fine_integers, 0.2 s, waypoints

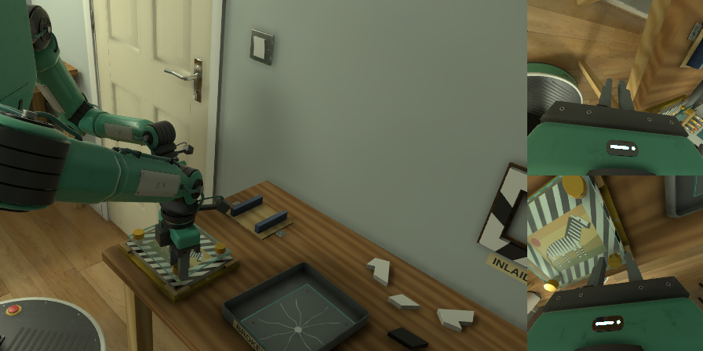R 553 -136 860, 1 1 -100, 56 -83 -1, 36. L 483 215 779, 38 -33 -86, 65 -57 51, 13. Base. Camera 713 -883 1529, 0 87 -49, 99 6 10
55288,-13606,86013,-29950,-9170,-145,3603,48327,21503,77888,24021,10938,3003,1257,0,0,0

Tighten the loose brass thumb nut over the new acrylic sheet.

55299,-13521,85978,-31230,-1516,-74,406,48326,21514,77883,24017,10938,2997,1257,6,-2,-3
